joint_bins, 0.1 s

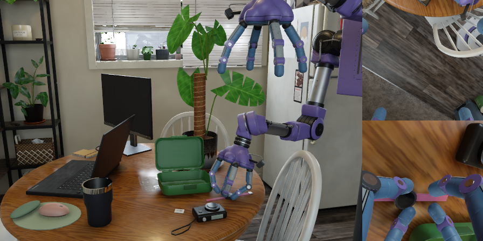R joints 10 0 95 29 -96 74, 644 -260 787, 42 0 -91, 64 -71 30, 38, tips 0 -32 177, 25 0 175, 0 25 175, -33 3 178. L joints 98 -23 15 125 146 -155, 723 -45 1252, 0 -1 -100, -50 -86 0, 195, tips 0 110 179, 110 0 179, 0 -110 179, -110 0 179. Camera 1389 515 1299, -56 -80 -22, -81 58 -1

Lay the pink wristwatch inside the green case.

129 128 130 130 125 129 31 128 128 128 128 128 128 128 128 128 128 128 128 128 128 127 129 127 129 255 128 128 128 128 128 128 128 128 128 128 128 128
